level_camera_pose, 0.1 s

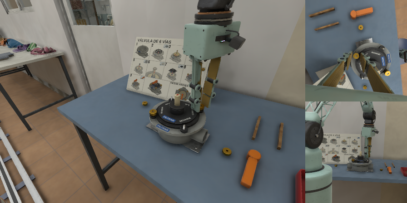R 149 284 422, 0 100 0, -88 0 -48, 35. Base. Camera 406, -3 54 84, 100 6 0
R537571356500600500412500452035 B500500500

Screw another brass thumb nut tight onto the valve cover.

R537571356500600500434500425035
